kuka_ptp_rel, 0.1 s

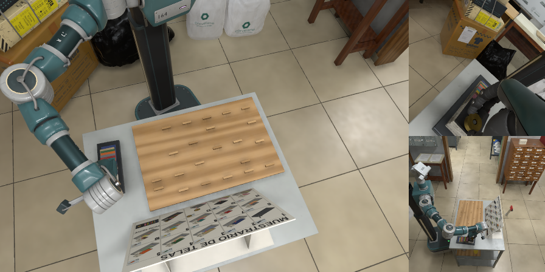R joints 83 61 -101 72 -78 109 17, 438 -430 79, -1 -2 -100, -99 11 1, 18, tips 10 29 124, 25 61 125, 6 63 125, -10 40 59, -21 39 54. Torso joints 676. Base. Camera 799 -316 946, -35 25 -90, 53 85 3

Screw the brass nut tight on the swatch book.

PTP_REL {A1 -0.06, A2 0.03, A3 -0.01, A4 0.04, A5 -0.01, A6 -0.07, A7 0.01}
GRIP(3.4)
SET_thumb({thumb_x 0.0, thumb_y -3.0, thumb_z 1.0})
SET_index({index_x 0.2, index_y 2.0, index_z 0.1})
SET_middle({middle_x 0.4, middle_y 1.6, middle_z 0.5})
SET_little({little_x -0.3, little_y 0.9, little_z -1.4})
